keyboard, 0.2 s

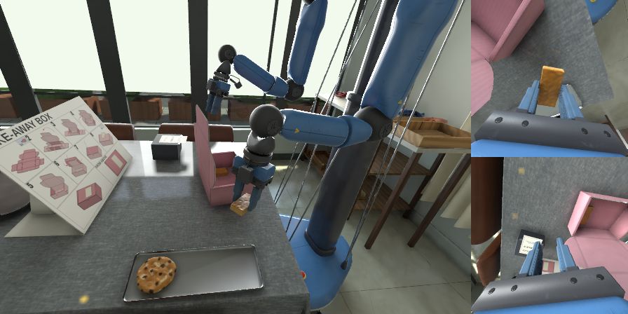R -82 271 890, -24 95 -19, 62 0 -79, 30. L 50 379 451, -13 99 -5, 81 8 -58, 39. Base. Camera 489, 3 48 88, 100 -7 0

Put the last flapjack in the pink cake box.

L> a7 w34 e9 l1 x3
